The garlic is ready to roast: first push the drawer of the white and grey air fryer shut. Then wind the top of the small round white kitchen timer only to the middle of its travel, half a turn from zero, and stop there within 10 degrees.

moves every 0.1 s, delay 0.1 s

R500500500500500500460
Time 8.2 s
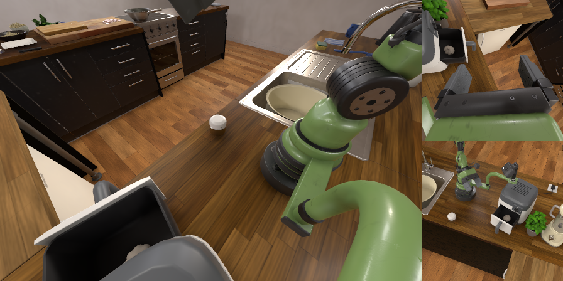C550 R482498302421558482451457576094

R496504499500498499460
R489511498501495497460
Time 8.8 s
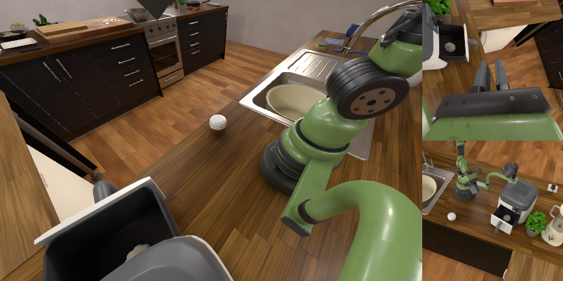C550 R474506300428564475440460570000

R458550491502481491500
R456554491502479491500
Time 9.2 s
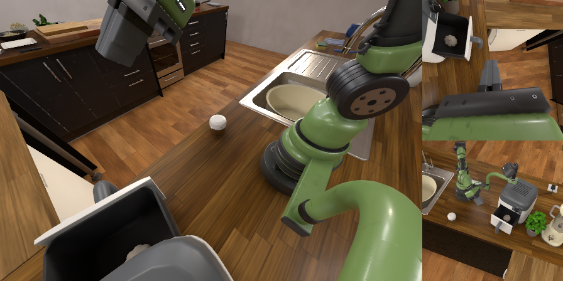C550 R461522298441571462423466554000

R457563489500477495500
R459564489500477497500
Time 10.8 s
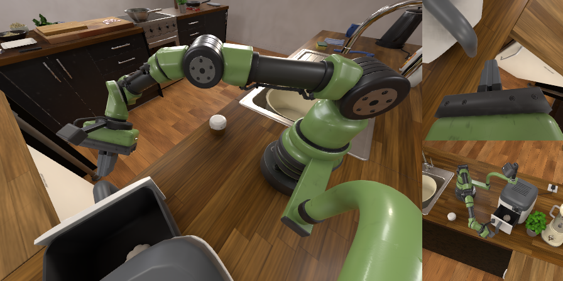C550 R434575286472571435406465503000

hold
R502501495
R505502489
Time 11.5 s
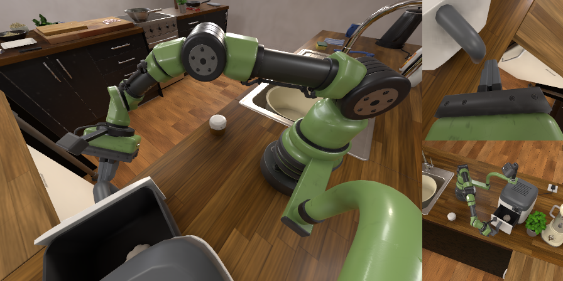C550 R438576280471570435406465503000

R524500467
R525500466
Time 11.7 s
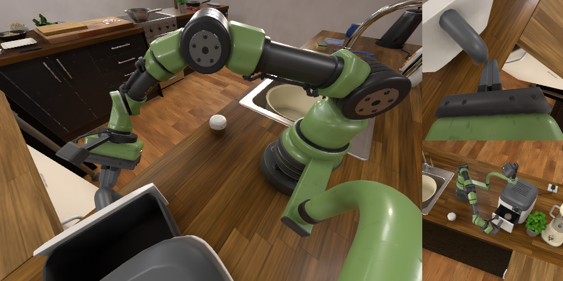C550 R441576275471570435406465503000

R526500465
R526500465
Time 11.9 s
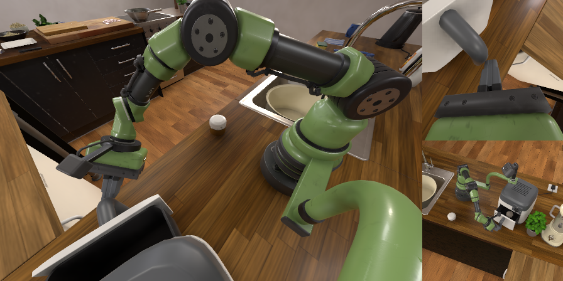C550 R445576270471570435406465503000

R524500467
R522500471
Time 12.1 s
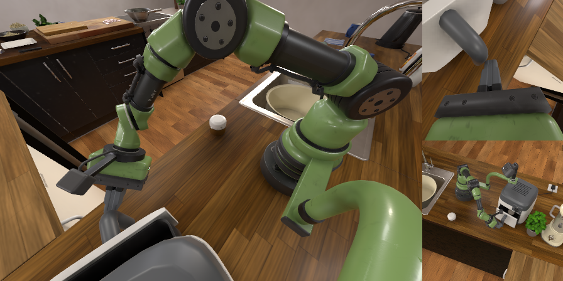C550 R449576265471571435406465503000

R518500476
R515500481
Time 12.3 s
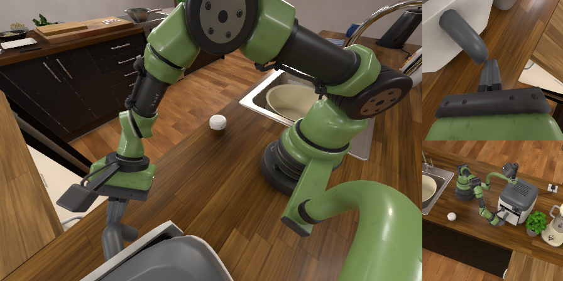C550 R452576260471571435406465503000

R510500486
R507500490
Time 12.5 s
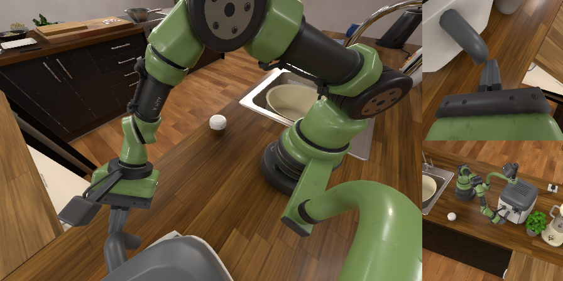C550 R454576258471571435406465503000

hold
hold
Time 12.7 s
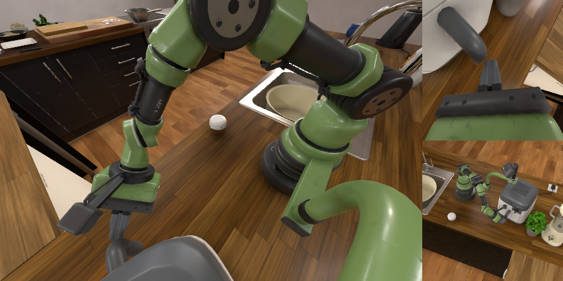C550 R454576257471571435406465503000

hold
hold
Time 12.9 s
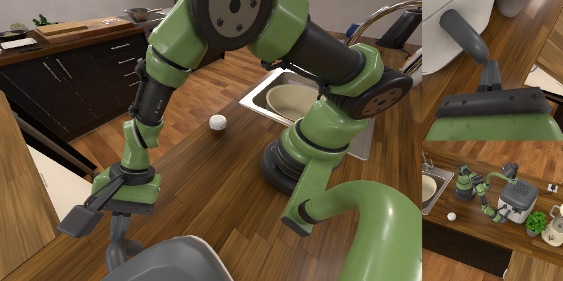C550 R454576257471571435406465503000

hold
hold
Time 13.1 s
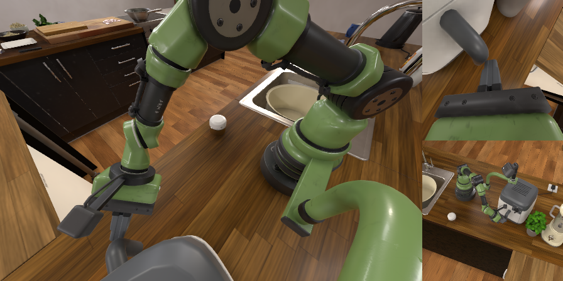C550 R454576257471571435406465503000

hold
hold
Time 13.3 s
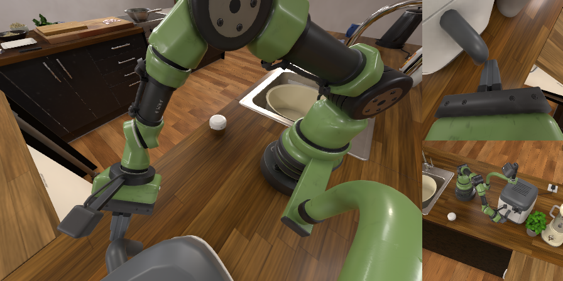C550 R454576257471571435406465503000

hold
hold
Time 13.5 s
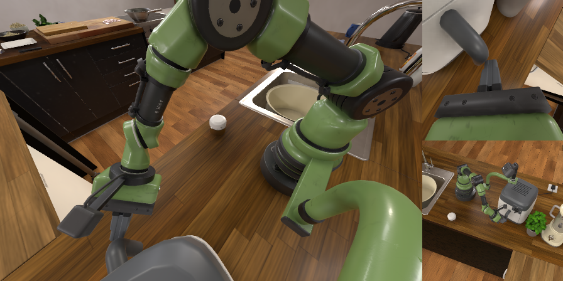C550 R454576257472571435406465503000

R503500509503497501500
R506499519506494502500
R512499531509490503500
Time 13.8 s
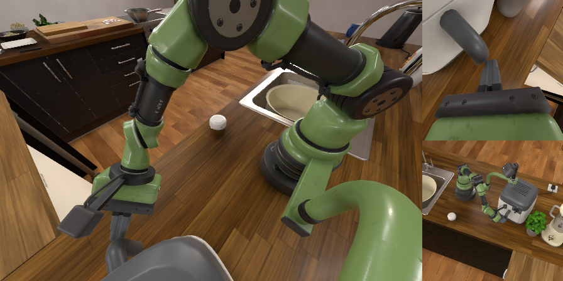C550 R455576258472571436407465501000

R516499538511488504540
R520499544513485504540
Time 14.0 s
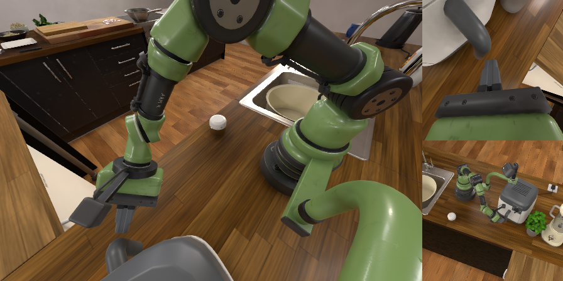C550 R456576262474574438407463495000

R523499548515483504540
R526499551516481504540
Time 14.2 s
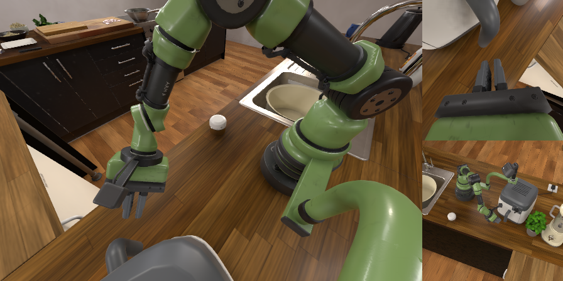C550 R460575269477577441409461485031

R528499554517479504540
R530499556517479504534
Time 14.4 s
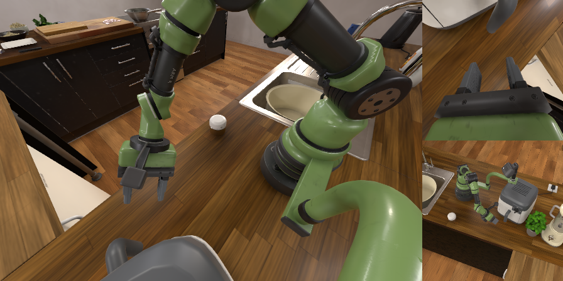C550 R463575277481582445412461473070

R531499557517478504500
R532500558517478503500
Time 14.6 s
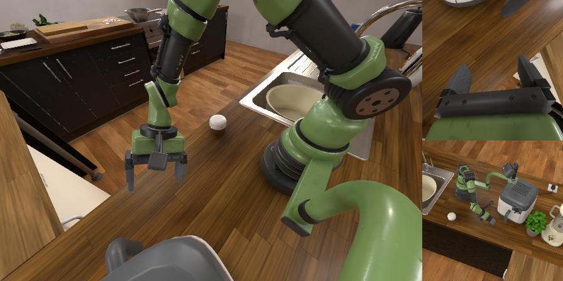C550 R468575285484586451416462460094

R532500558517478503500
R532499558516478502500
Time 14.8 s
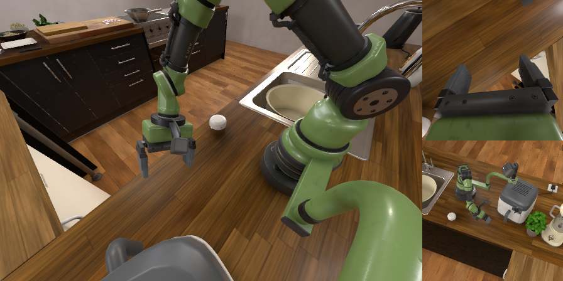C550 R473575294488589457423464448094

R533499558516478502500
R533498557516477502500
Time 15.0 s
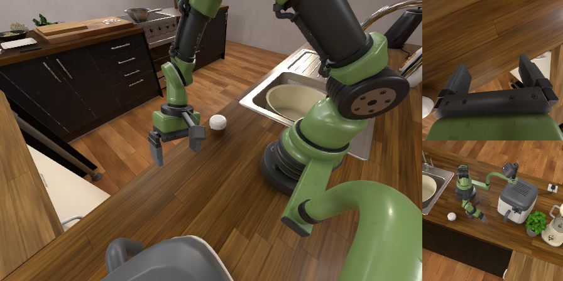C550 R477575303491593463430468437094

R534498557516477502500
R534498556515477501500
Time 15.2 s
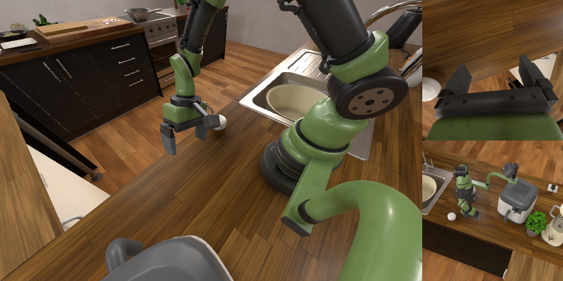C550 R482574311494595470438473426094

R534499554515477501500
R533500552515477501500
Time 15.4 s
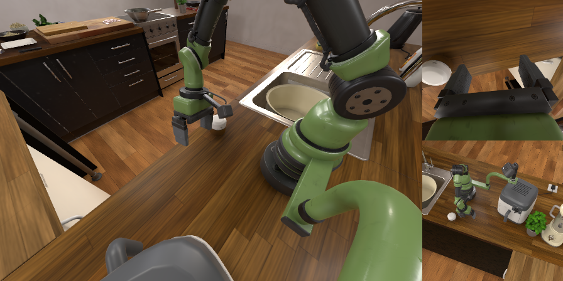C550 R488574320496597477448478417094

R532500549514477501500
R530501545513478500500
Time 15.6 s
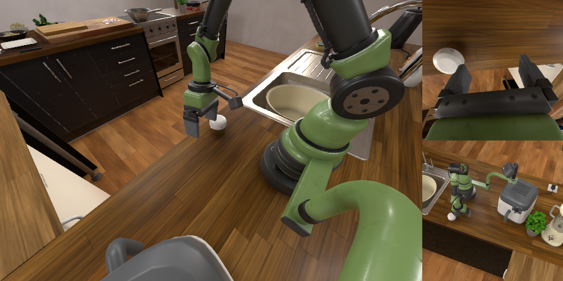C550 R493574328498599484458484410094

R528502541512479500500
R524505535511482500500
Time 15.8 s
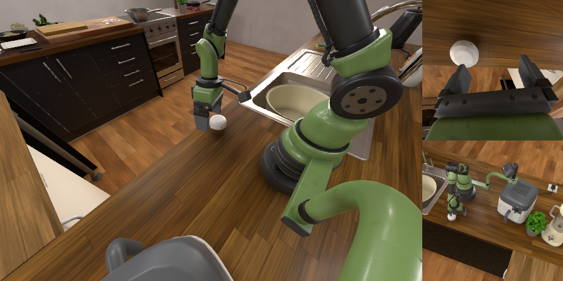C550 R497574335499600490469490405094

R520507528509485500500
R513511519506490500500
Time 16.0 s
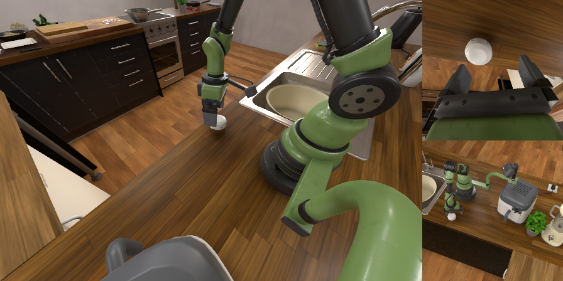C550 R501575340499600496479496402094

R507513511
R503513505
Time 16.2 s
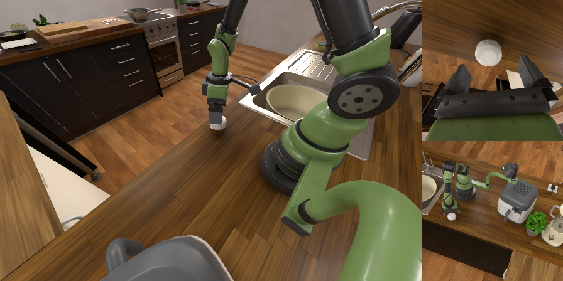C550 R503576343500600499484499401094

R501510502501499500500
R500507500
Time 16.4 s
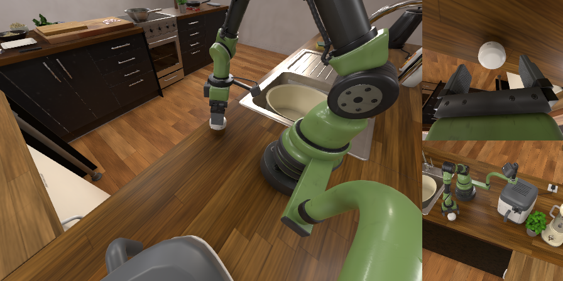C550 R504578344500600499485499401094

hold
hold
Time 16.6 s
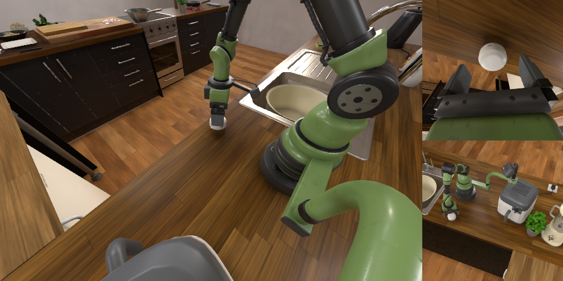C550 R504579344500600500485500401094

R500500500
hold
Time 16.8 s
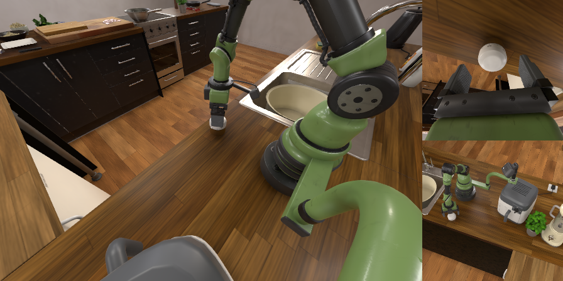C550 R503580344500600500485500401094

hold
R499506501
R498512501500500500495
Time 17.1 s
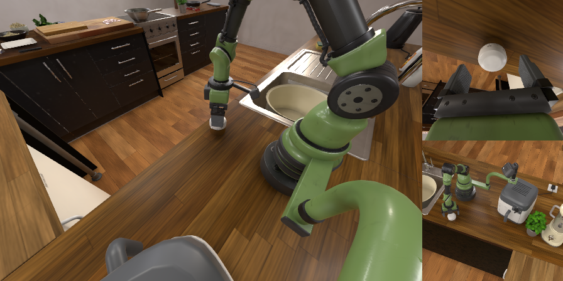C550 R503580344500600500486500401094

R498519500
R498523500500500500492
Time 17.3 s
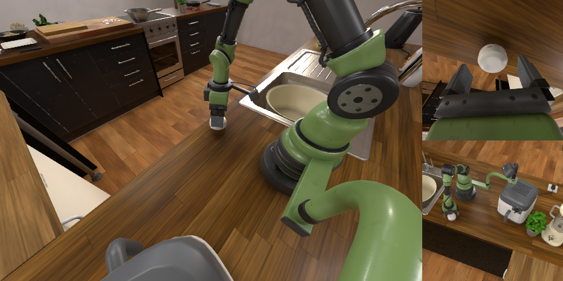C550 R503582344500600500486500401089

R499522500
R500518500
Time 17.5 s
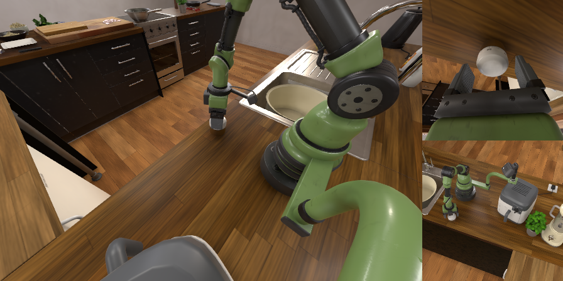C550 R503586344500600500486500401081

R500511500
hold
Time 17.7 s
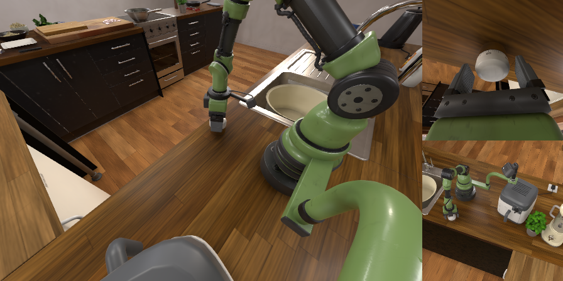C550 R503588344500600500485500401081

hold
R500501500500500500474
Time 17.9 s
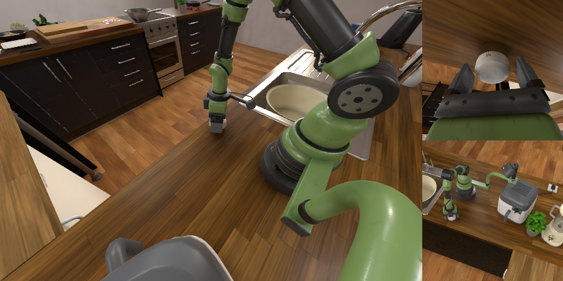C550 R503589344500600500485500401081

R500500500
hold
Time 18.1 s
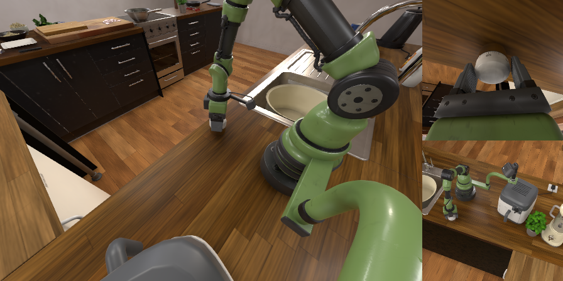C550 R503589344500600500485500401061

hold
R500500500
R500502500
R500504500500502500500
R500504500500511500500
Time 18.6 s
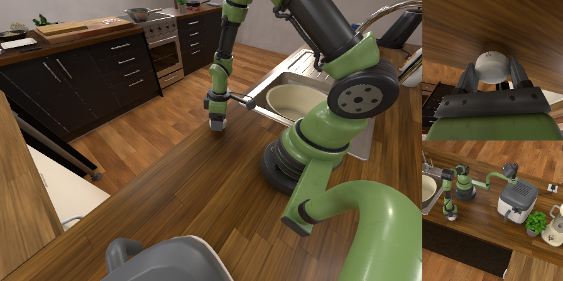C550 R503589344500600500485500401061

R500504500500524500500
R500504500500543500500
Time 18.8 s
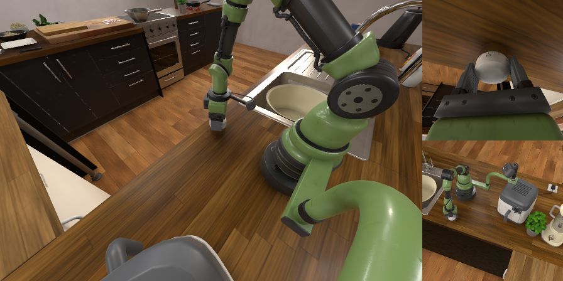C550 R503589344500600500477500403061

R500504500500558500500
R500504500500569500500
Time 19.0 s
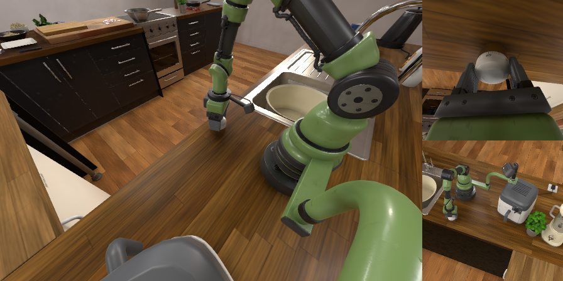C550 R503589344500600500453500412061

R500504500500574499500
R500504500500577499500
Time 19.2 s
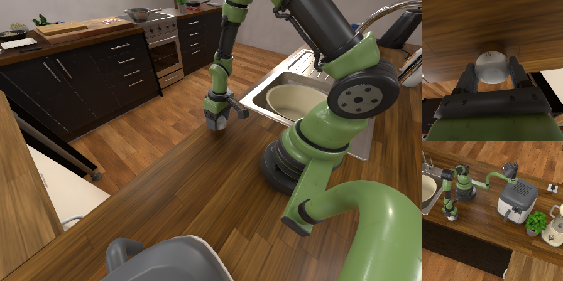C550 R503589344500600500423500436061

R500504500500578500500
R500504500500578500500
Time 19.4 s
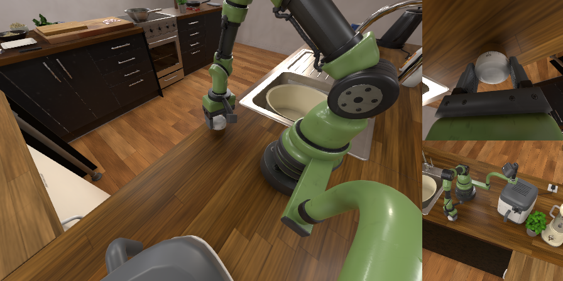C550 R503589344500600500404500471061

R500504500500578500500
R500504500500578500500
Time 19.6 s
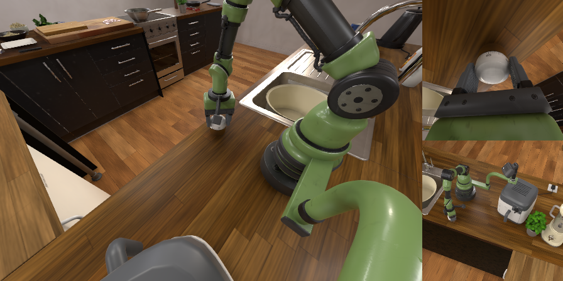C550 R503589344500600500401500511061

R500504500500578500500
R500504500500578500500
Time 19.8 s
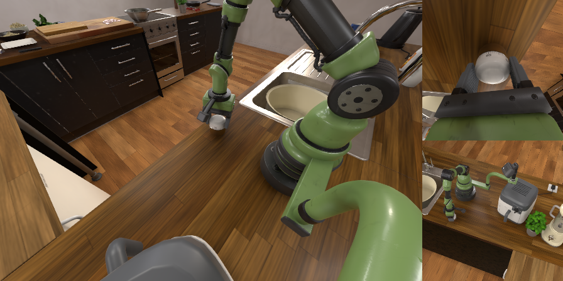C550 R503589344500600500413500549061

R500504500500577500500
R500504500500577500500
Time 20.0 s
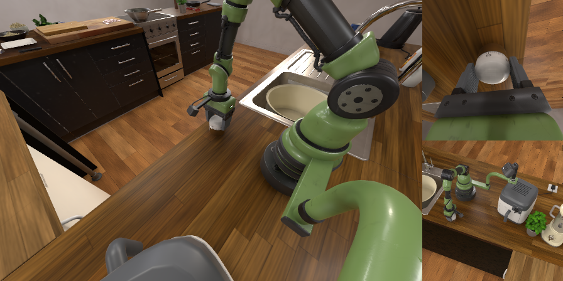C550 R503589344500600500439500580061

R500504500500575500500
R500504500500564500500
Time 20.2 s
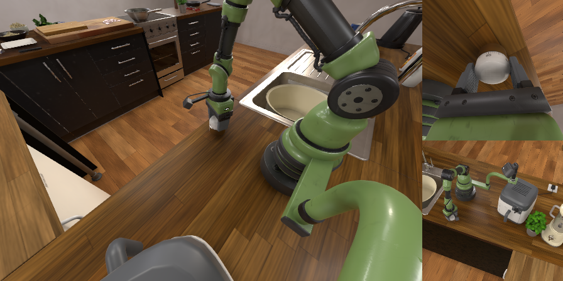C550 R503589344500600500475500597061

R500504500500548500500
R500504500500530500500
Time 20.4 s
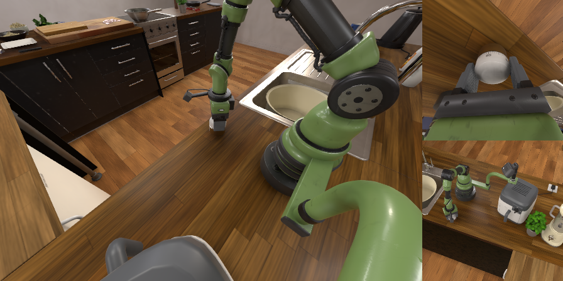C550 R503589344500600500504500600061

hold
hold
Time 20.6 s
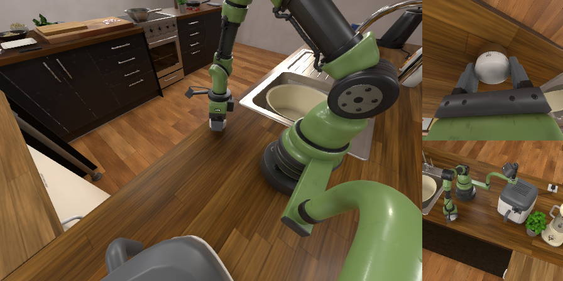C550 R503589344500600500516500599061

hold
hold
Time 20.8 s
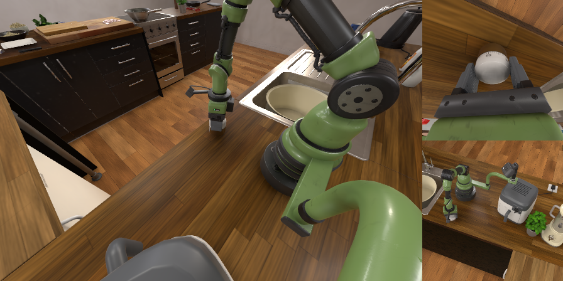C550 R503589344500600500518500598061

hold
R500502500500500500510
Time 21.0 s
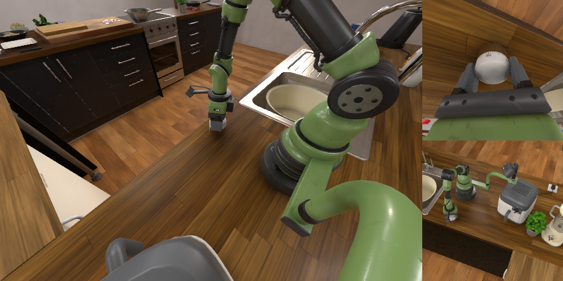C550 R503589344500600500518500598061

R500501500500500500533
hold
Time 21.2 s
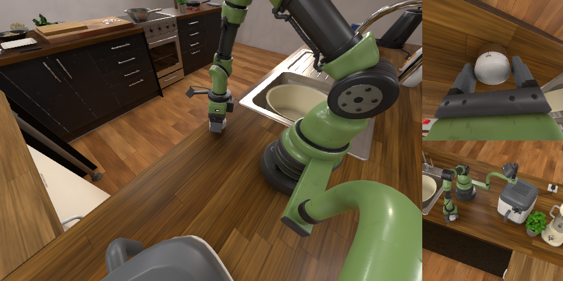C550 R503590344500600500518500598092

hold
hold
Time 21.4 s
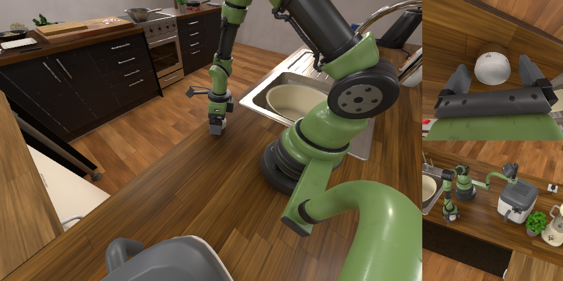C550 R503589344500600500518500598094

R500498500
R500489500501500501500
R500478500502500503500
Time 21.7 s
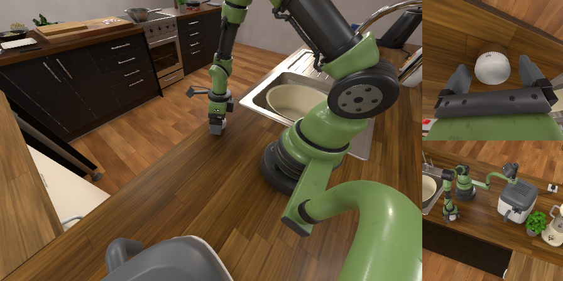C550 R503589344500600500518500598094

R499465501505500507500
R498456502507500510500
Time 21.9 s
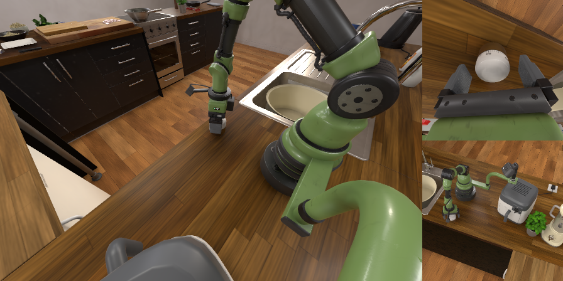C550 R503586344498600502518499598094

R498454502510500513500
R497458502511500514500
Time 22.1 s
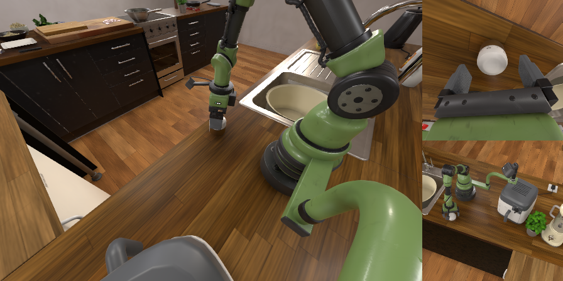C550 R502579344493600505518496598094

R498468502510500513500
R498477502509500512500
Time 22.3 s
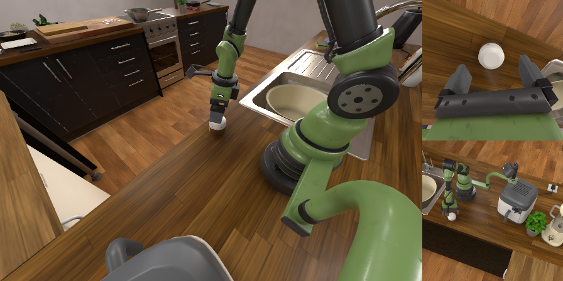C550 R502572344485598511519491598094

R498487501506500508500
hold
